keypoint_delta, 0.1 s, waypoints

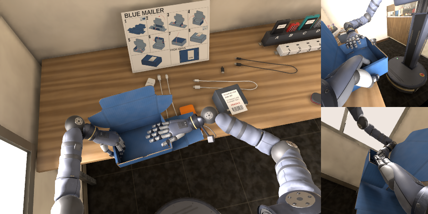R 26 960 305, -42 86 -28, -88 -46 -10, 30, tips 56 104 74, 27 143 97, 4 154 102, -17 145 98, -40 123 84. L -198 952 245, 19 88 -43, -98 14 -14, 4, tips 18 -42 122, 21 -63 125, 4 -60 125, -12 -59 121, -29 -58 109. Base. Camera 1777, -1 89 45, 100 1 0

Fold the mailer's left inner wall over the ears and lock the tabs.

R498501503500501501500501502t500500500i500500500m500499501r500500500l500500501 L493521506511488482502489482t500482492i499510496m500507497r500499500l501500500 B500500500
